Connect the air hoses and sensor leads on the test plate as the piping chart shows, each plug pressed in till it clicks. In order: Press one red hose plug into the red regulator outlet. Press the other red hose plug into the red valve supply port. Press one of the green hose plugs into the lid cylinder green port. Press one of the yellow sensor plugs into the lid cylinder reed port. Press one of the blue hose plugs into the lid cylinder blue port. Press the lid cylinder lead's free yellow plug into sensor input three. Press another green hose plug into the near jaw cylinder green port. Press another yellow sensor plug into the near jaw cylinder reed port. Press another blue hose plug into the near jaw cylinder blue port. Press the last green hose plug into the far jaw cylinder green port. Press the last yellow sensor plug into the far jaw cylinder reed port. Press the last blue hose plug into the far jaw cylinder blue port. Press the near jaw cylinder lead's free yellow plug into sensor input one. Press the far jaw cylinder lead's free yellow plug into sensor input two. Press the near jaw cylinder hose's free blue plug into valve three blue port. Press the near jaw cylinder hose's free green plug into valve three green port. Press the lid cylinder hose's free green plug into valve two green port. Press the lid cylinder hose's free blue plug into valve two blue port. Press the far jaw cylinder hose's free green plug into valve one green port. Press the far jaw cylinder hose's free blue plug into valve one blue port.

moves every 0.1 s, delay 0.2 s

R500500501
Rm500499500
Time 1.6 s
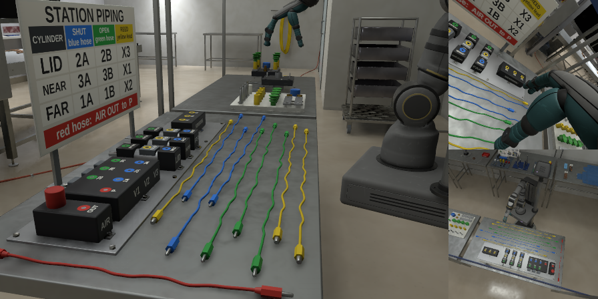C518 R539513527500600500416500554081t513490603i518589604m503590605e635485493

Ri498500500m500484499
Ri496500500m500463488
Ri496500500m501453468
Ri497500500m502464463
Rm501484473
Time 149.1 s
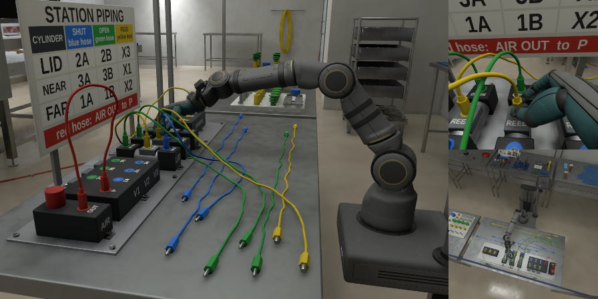C518 R456571509464568436412498548000t515532604i514552605m505537552e571535504

R499500502t500500499i501501500
Rt500499499i501502500
R499499504t500499500i501502500
R502493508t500499500i500503500
R506484513t500499500
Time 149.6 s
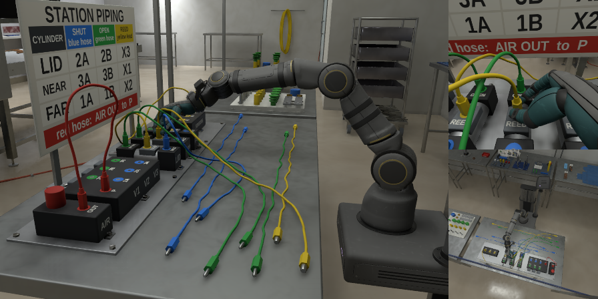C518 R455571509464568436412498548003t515530604i513553605m505537552e570535504

R510469518i500501500
R513458522501500500500t500498499i500499500m500500501
R519454528505499498500t499496500m500499505
R526458535509498496500t499496500i499500500m500498506
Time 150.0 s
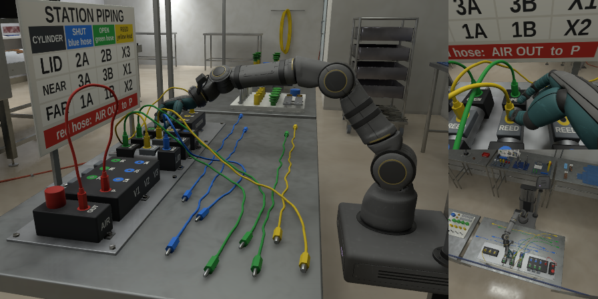C518 R457566513463568436412498548007t514528604i514556605m505537552e571534504

R533468541515497493500t499497501m500499506
R536479544519497492500m500500503
R538487545521496491500m500500502
R538490544521496491500m500500502
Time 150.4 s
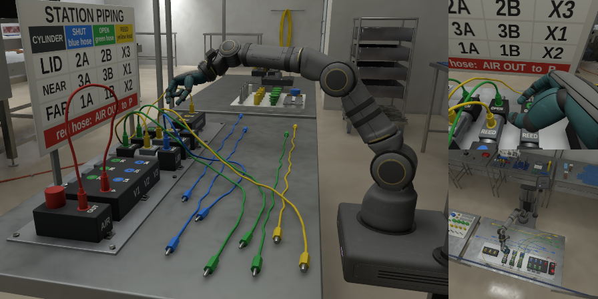C518 R465551525467575443411497546009t514524604i513556605m505536558e573534506

R539492544521496490500
R538492544522496491500m500500502
R538493545522496491500m500501501
R536494545522496491500m500501501
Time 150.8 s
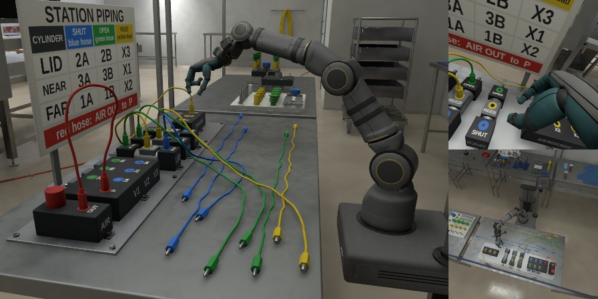C518 R479548541478590463409495541010t513523605i513556605m505536561e575533509

R535497545521497490500
R533500546522497490500
R532503548521497490500
R530505549522496491500
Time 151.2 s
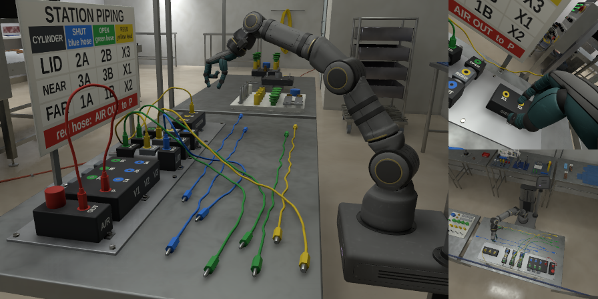C518 R492546558489599487407494536011t513523605i513556605m506536562e577533511

R528508551522496491500
R525511552522496491500
R522515554522496491500
R519519556521497491500
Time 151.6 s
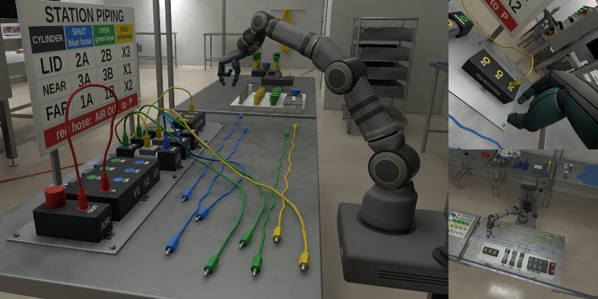C518 R503548576500599514405496530011t513523605i513556605m506537562e579533513

R516523558521497491500
R513526558521497491500
R512528558521496491500
R511529557521496491500
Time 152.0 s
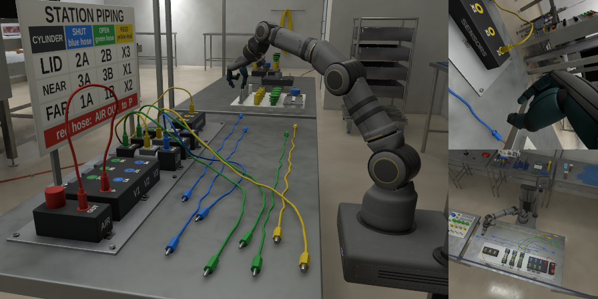C518 R510553594508593536403499526011t513523605i513556605m506537562e579535517

R510533551518497493500
R507538542515498494500
R504538526510499497500
R502534513506499498500
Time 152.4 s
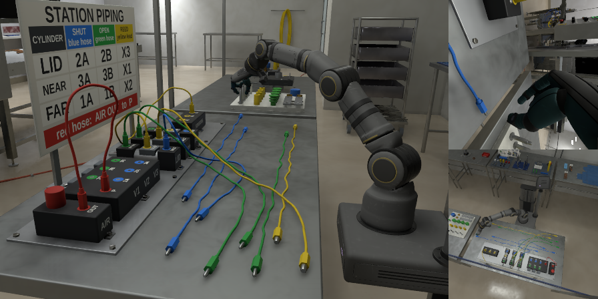C518 R515562615516580558402504521011t513523605i513556605m506537562e577540523

R501521504
hold
hold
R499500499
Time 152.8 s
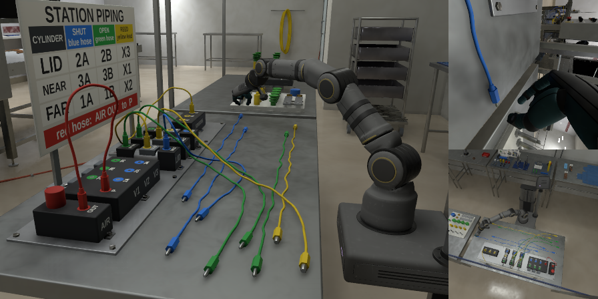C518 R516575624518572567402505520011t513523605i513556605m506537562e577542525

hold
hold
hold
hold
R496509498
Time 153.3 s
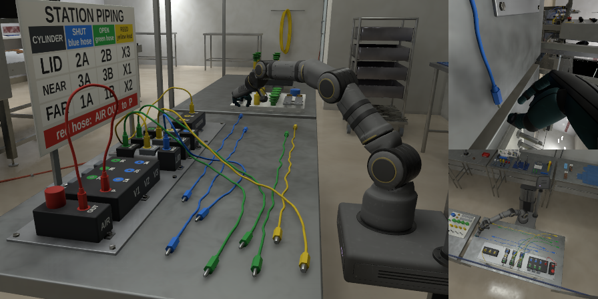C518 R516576624518572567402505520011t513523605i513556605m506537562e577541524

R492518496500499500500
R491526496499498500500
R494525499
R498521501
R500515503
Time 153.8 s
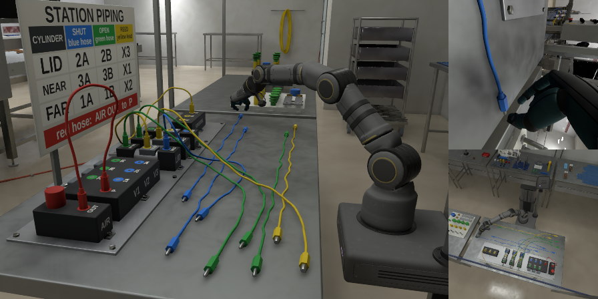C518 R514581623517572567402505519011t513523605i513556605m506537562e576542524

R500509502
hold
R500503501500500500500t499499500
Ri500501501
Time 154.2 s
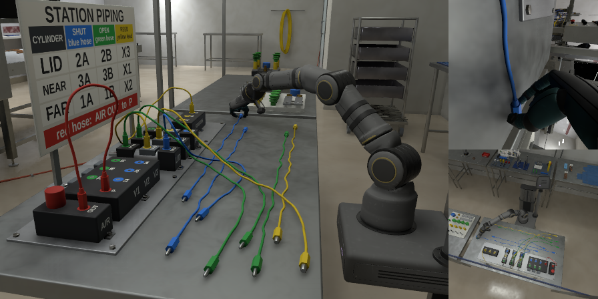C518 R514587624516572567402505518011t513523605i513555605m506537562e576543525

hold
Rt500503500i500499501
Rt500506500i500495500
Ri501495500
Rt500505500i501493500
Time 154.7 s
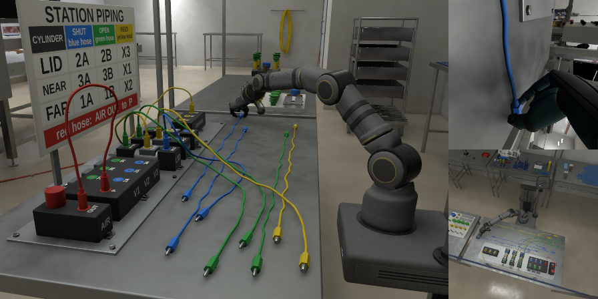C518 R514587624516572568402504518010t513523605i513555605m506537562e576543525

Rt500505500i501493500
Rt500505499i501493498
Rt502513495i503485494m500500498
Rt503521491i505477489m500500497
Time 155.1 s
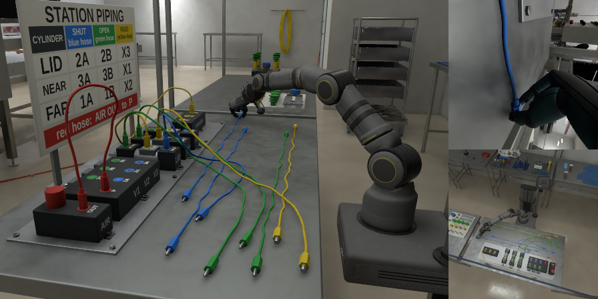C518 R513586624516572568402504518004t512528605i513552607m506537562e576543525

Rt503522490i505476489
Rt502522490m500500497
R501501500
R501492499t502522491m500500497
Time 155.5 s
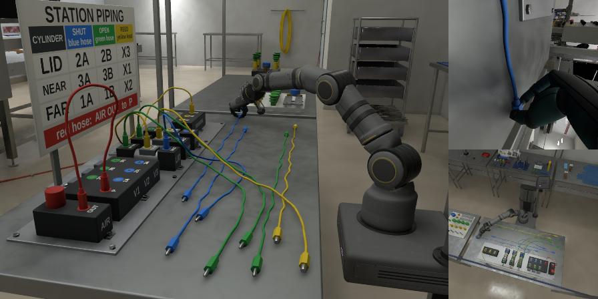C518 R513587624516572568402504518002t513529604i513550605m506537560e576543525

R501480495498500500500
R504467486495501501500t502519493i504480492m500500497
R507462474491502503500t501512496i502487495
R512466462486503505500t501510497i502489497m500500498
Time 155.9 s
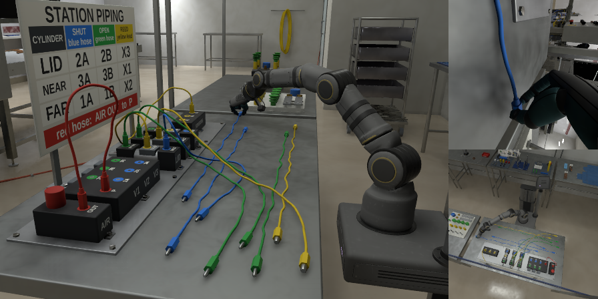C518 R514583623516573567402505518002t513529604i513550605m506537556e576542525

R516474454483504507500t501512496i502488496m500500498
R518481450480504508500t501515495i503486495m500501498
R519483448479504508500t501517494i503483493
R519484447478504508500t501519493i503481492
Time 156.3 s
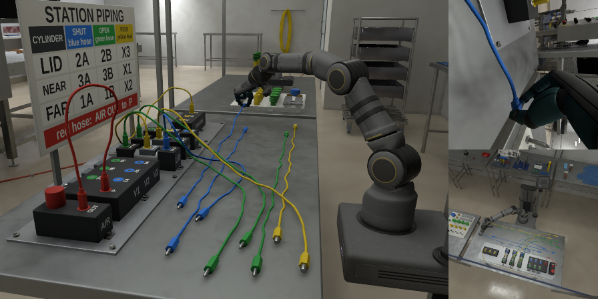C518 R517573612514582556402502521003t513528604i513550606m506537554e582535519

R519484447478504508500t502521492i503479491
R517485446478504508500t502523490i504478490
R514485444478504508500
R510486442479504508500
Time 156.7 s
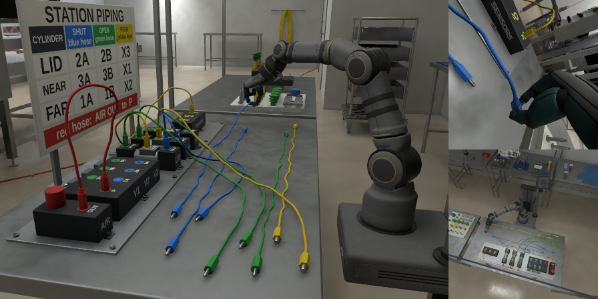C518 R525567591506595530404498526002t513529604i514550606m506538553e591527509

R507487440479504508500
R502489440480503507500
R498490439481503507500
R493491439482503506500
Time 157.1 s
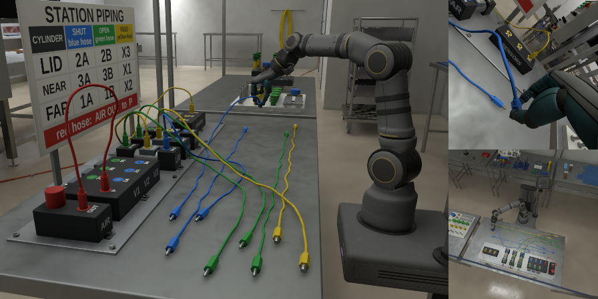C518 R528562569497600506405495532002t513530604i514550606m506538553e599522499

R489492439483503506500
R485494440484503505500
R482495440485502505500
R481496441486502505500
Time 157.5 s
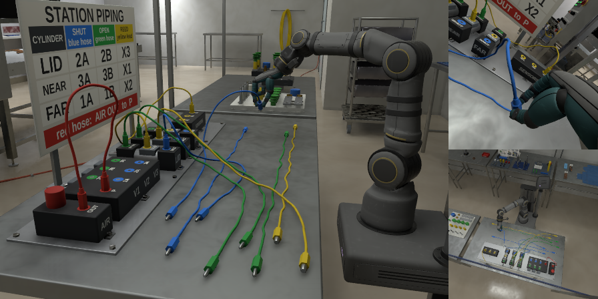C518 R526559547489598486407495536002t513530604i514550606m506538553e606521489

R480496441486502506500
R479496442487503505500
R477496443486503505500
R472496446486503505500
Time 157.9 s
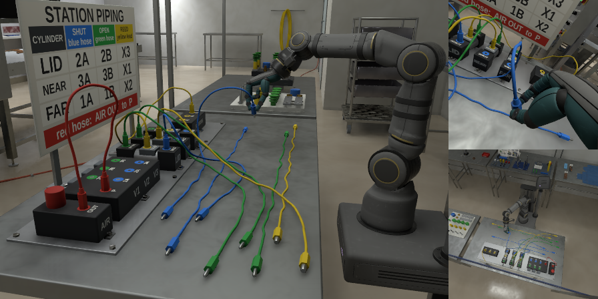C518 R519558525482594470408496540002t513530604i514550606m506538553e612521483

R465496451485502506500
R455496462485502507500
R447497475484503507500
R441498492485503506500
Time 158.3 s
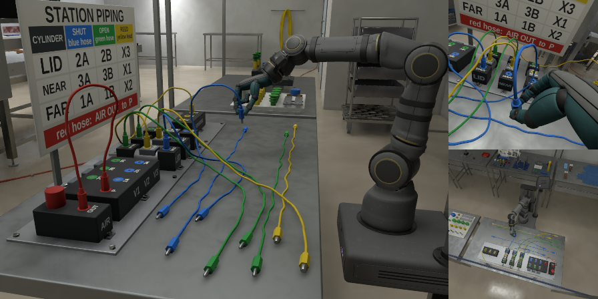C518 R511556508477587457410497543002t513530604i514550606m506538553e614522481

R438499505487503505500
R438501514489502505500
R441504516490502505500
R450511515492502504500
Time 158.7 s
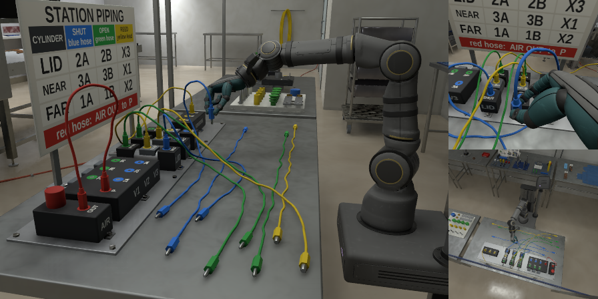C518 R488555502469575442411500547002t513530604i514550606m506538553e602521489

R461517512495502503500
R472521509
R481520506
R489514504t503519492i503480491
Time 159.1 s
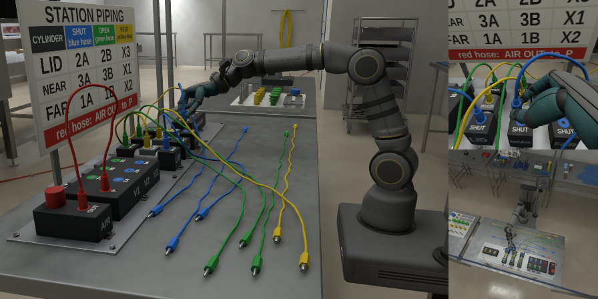C518 R472559506466569436412501548002t513530604i514550606m506538553e587525499

R495506502500500501500t502512496i501487495
Rt501510497i501490497
hold
hold
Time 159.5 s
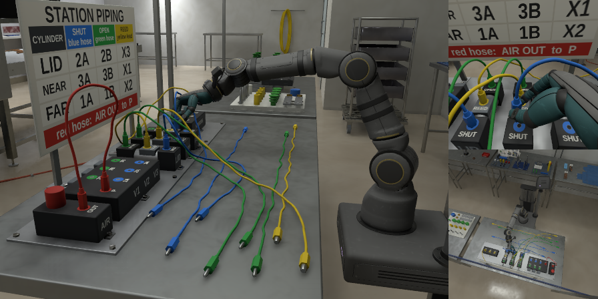C518 R468563507465568436412500548002t515529604i513550605m506538553e582527501

Ri502489496
hold
hold
hold
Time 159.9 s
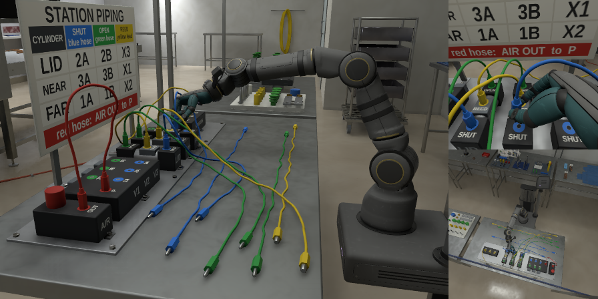C518 R468563507465568436412500548003t515529605i513550606m506538553e582527501

hold
R500504503
R500508504t498511496
R500511504
R500509502
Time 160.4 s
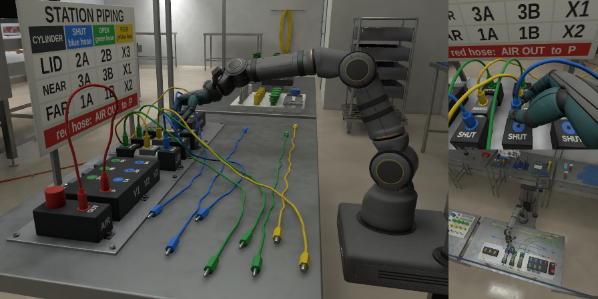C518 R468563508465568436412500548003t515528605i513550605m506538553e582527501

R501508501
R500507501
hold
R500504500t500512496i502488496
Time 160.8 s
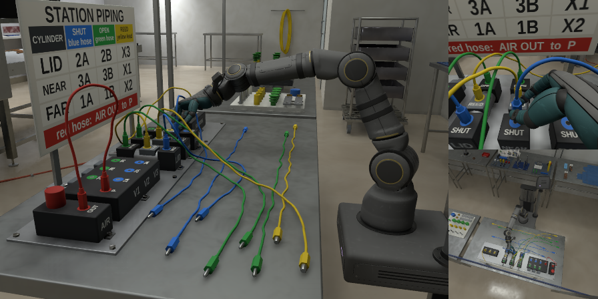C518 R468567508465568436412500548003t514528604i513550605m506538553e582528502

Rt499514495i502486495
Rt499517494i503484494
Rt499519493i503482493
Rt499517494i502484494
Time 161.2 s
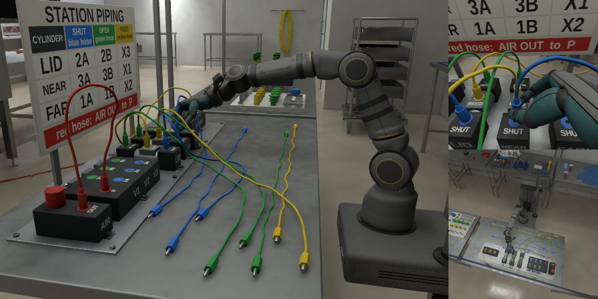C518 R468567508464568436412500548003t515529604i513550605m506538553e582528502

Rt500518493i502482492
Rt500520492i503479491
Rt499518493i501481492
Rt500520492i498480491
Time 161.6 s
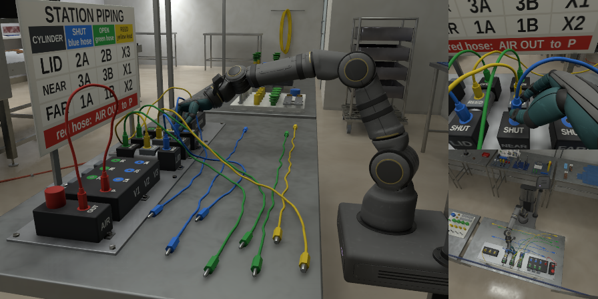C518 R468568508465568436412500548002t514529604i515550606m506538553e582528502

Rt501522490i500478489
Rt502525488i500475487
R499500500501500500500t503529485i504471484
R499500500502500500500t503527487i505473486
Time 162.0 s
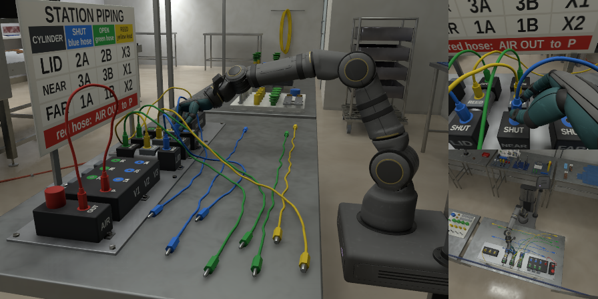C518 R468568508465568436412500548002t514529604i515550606m506538553e582528502

R499501499503500500500t503530485i506470483
R500501499503500499500
R500501499503500499500
R500501499503500499500
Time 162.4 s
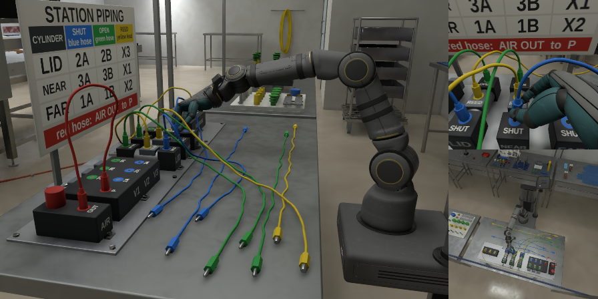C518 R468568508464569437412499548001t514530604i513549605m506538553e582528502

R500501499503500500500
R500501499503500500500
R500502499503500500500
R500502499503500499500
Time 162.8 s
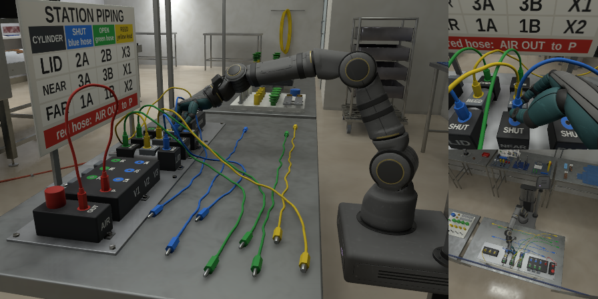C518 R468568508465572440412497548001t515530604i513549605m506538553e582527501

R500502499503500499500
R500501499503500499500
R500501499503500499500
R500502499
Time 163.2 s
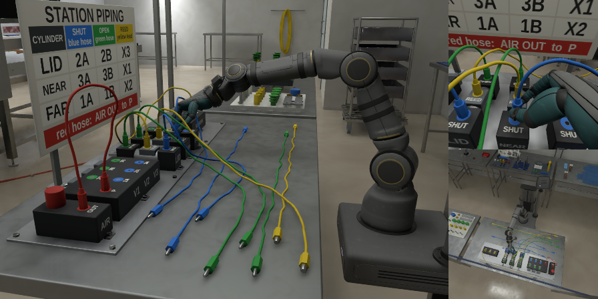C518 R468568508465574443412496548001t515530604i513549605m506538553e582527500

R500502499503500499500
hold
R500505498503500500500t501529485
R500508499
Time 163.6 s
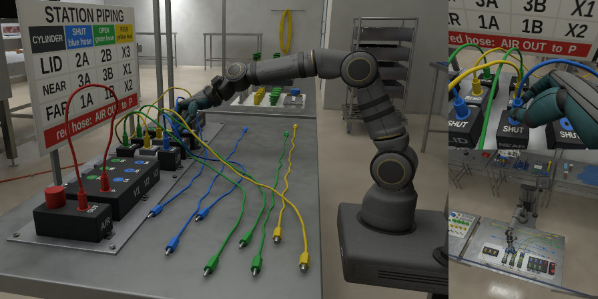C518 R468568507465576445413495548001t515530604i513549605m506538553e582527500

R500512499
R500514499
R501514499
R500513498
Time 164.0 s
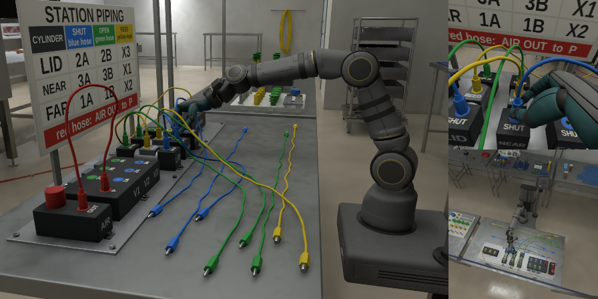C518 R468569507465577447413493548001t515530604i513549605m506538553e583527499

R500509498
hold
R500506499t499528486
hold
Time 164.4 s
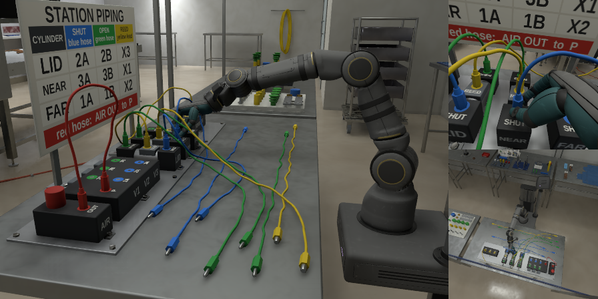C518 R468572507464577447413493548000t515531604i513549605m506538553e583527500

hold
hold
hold
hold
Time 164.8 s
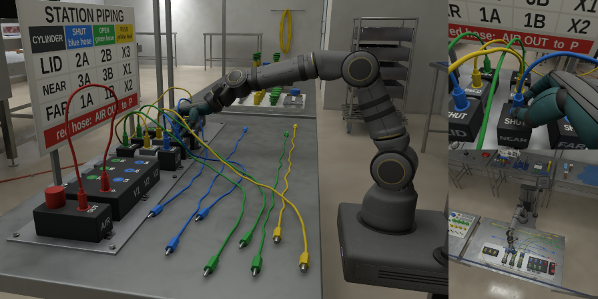C518 R468572507465577447413493548000t514532603i513549605m506538553e583527500

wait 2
R500502500
R500500501
R500500501
R501500501500500499500
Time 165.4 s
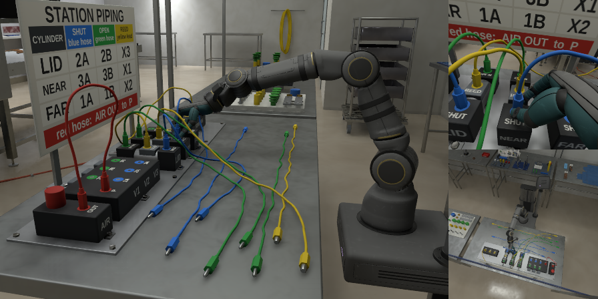C518 R468572507465577447413493548000t514531604i513550605m506538553e583527500

hold
hold
hold
Rt500515494i503483493
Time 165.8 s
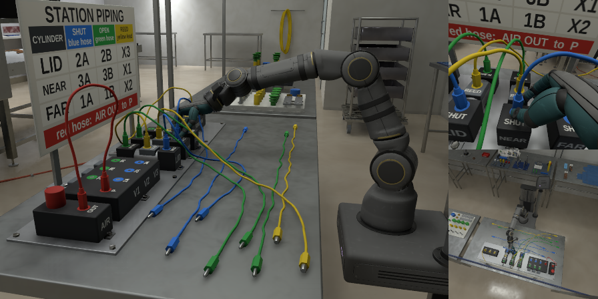C518 R468572507465577447413494548001t513531604i513550605m506538553e583527499

Rt501500500i500499500
Rt500499500i500501500
Rt500499500i500501500
Rt499498500i500501500
Rt500497500i500501500
Rt499494500i500504499m500499504
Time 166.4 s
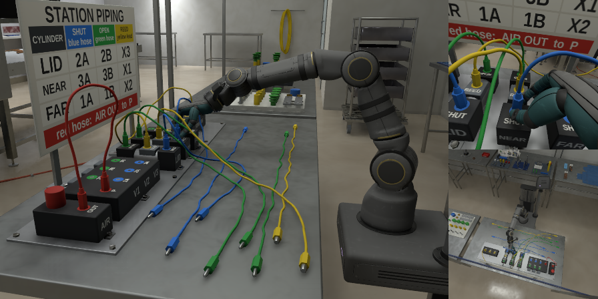C518 R468572507465578447413494548004t514529604i513553606m506538553e583527499

Ri500504499m500499503
Rm500499506
Ri500501500m500500505
R499498501i500499500m499500505
